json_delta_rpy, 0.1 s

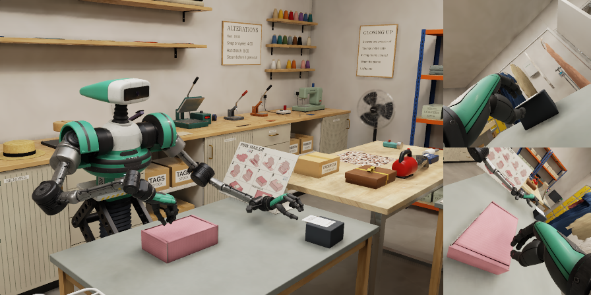R 507 -121 147, 2 18 -98, 12 97 19, 5, tips 15 37 124, 24 57 126, 6 57 125, -10 40 66, -21 39 60. L 695 425 85, 91 5 -42, -42 -1 -91, 30, tips 15 -25 124, 24 -69 126, 6 -69 126, -10 -40 66, -22 -39 59. Base. Camera 1655 -1031 726, -68 70 -21, 72 70 1

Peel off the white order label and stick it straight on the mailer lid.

{"left": {"position": {"x": 0.2, "y": 0.4, "z": -0.7}, "grip": 0.28, "thumb": {"thumb_x": 0.0, "thumb_y": -2.2, "thumb_z": 0.0}, "index": {"index_x": 0.0, "index_y": 2.0, "index_z": 0.0}, "middle": {"middle_x": 0.0, "middle_y": 2.0, "middle_z": 0.0}}}
